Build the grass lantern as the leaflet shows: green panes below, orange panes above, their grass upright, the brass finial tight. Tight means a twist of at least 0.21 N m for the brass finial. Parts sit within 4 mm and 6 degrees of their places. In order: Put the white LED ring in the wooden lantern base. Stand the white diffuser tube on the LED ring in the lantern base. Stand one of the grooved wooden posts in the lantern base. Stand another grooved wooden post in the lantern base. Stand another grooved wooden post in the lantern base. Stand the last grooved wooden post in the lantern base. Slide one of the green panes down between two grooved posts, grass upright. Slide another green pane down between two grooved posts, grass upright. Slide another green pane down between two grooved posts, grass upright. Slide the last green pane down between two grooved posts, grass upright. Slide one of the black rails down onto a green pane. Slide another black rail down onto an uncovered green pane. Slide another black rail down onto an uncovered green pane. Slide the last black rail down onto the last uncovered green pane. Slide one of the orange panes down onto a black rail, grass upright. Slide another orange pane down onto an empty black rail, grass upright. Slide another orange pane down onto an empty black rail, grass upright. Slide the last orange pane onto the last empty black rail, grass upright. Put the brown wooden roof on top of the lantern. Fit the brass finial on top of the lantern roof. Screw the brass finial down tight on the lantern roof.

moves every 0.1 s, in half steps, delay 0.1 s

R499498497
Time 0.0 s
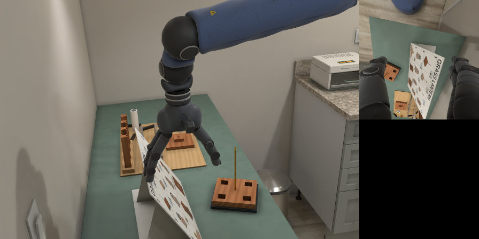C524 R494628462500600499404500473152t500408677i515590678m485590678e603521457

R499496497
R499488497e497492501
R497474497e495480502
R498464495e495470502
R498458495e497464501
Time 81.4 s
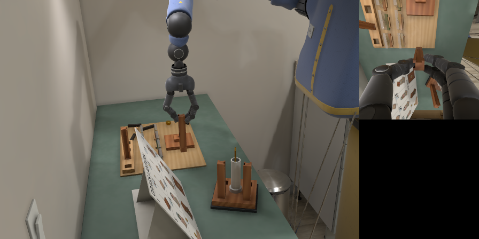C524 R499653587499600501596500527018t500479676i515520677m485520677e503513680

R591502433499436497500e485494430
R589500432498436499500e488490424
R589498432498436499500e489494421
R592500431499436497500e490498415
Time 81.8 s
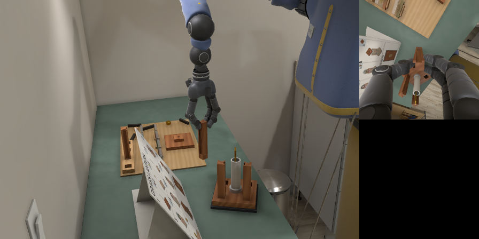C524 R516653574500600500575500566018t500479676i515520677m485520677e500510662

R593502430499438497500e493498407
R593504430501440498500
R593508428500450500500
R593514430498462499500
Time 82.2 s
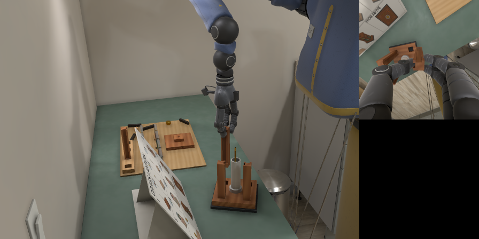C524 R536655559500600501537499593018t500479676i515520677m485520677e499510636

R578522443498478499500
R556530457498492499500
R532532477e497530463
R510526493
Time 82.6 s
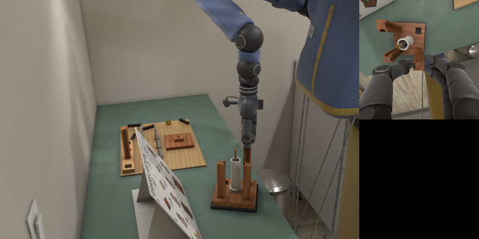C524 R551661547501600501523499597018t500479676i515520677m485520677e499516620

R502514501
hold
hold
hold
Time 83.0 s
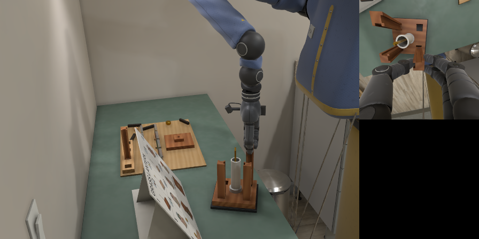C524 R551664547501600500523500597018t500479676i515520677m485520677e498518620

hold
hold
R502500496
hold
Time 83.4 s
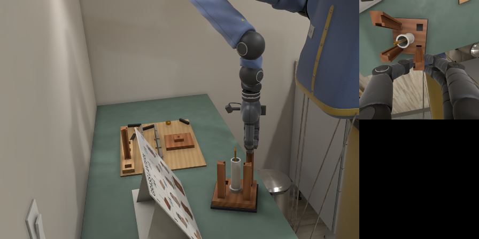C524 R551664547501600500523500597018t500479676i515520677m485520677e498518619

hold
R503498499
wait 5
R501498498
R496500500500502500500
R494502499500504500500
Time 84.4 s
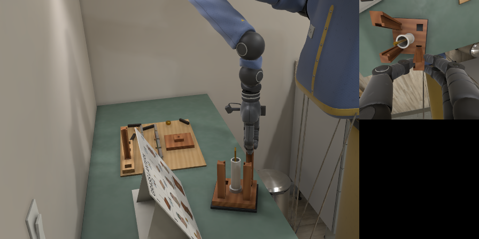C524 R551664547501600500523500597018t500479676i515520677m485520677e498519620

hold
R501502498
R503506497
R503508497
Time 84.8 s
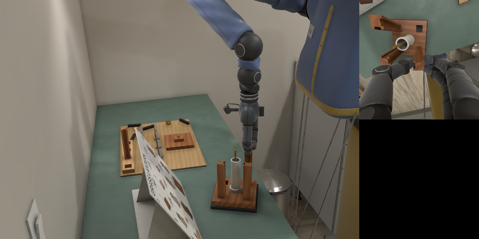C524 R550665547501600500525500597018t500479676i515520677m485520677e497520620

R501508498
R503508499
R503508499
R501508498
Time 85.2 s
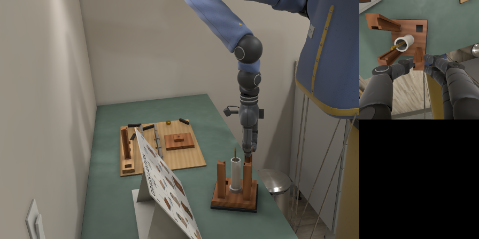C524 R550668547501600500525500597018t500479676i515520677m485520677e497522620

R499508497501500498500
R501508498
R501508498
R503506499
